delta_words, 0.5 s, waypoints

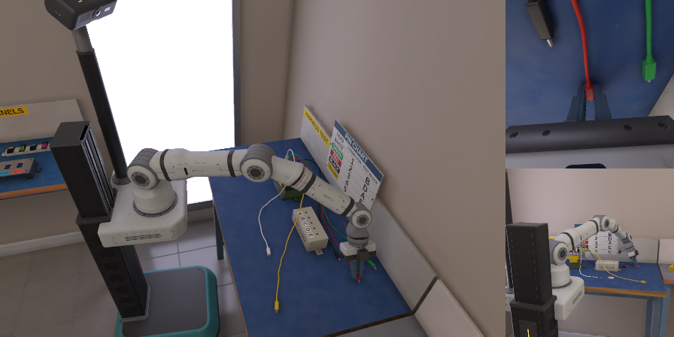R 380 1032 666, 8 92 -39, 98 0 22, 10. Base. Camera 1047, 1 64 76, 100 -2 0

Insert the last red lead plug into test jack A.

R left 27 up 66 away 18 tipaway 18 cw 9 tipleft 3 close 10 B500500500
